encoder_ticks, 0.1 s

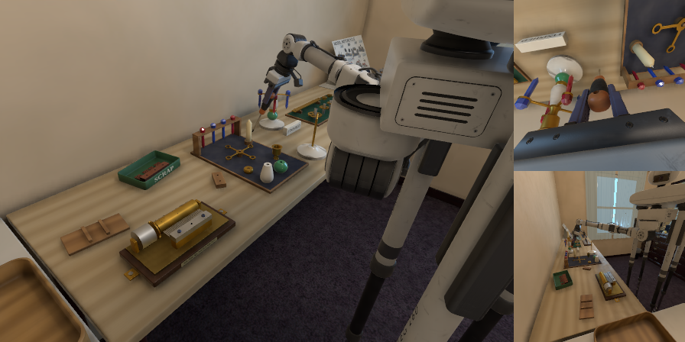R joints 95 90 -79 58 92 -78 157, 582 -632 961, 37 -11 -92, 26 97 -1, 32. Torso joints 626. Base. Camera 277 458 1348, 25 -81 -54, -95 -32 5
3133,3067,1155,2707,3095,1157,3832,32,626,0,0,2048

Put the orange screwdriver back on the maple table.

3136,3066,1151,2711,3093,1151,3834,29,626,0,0,2048
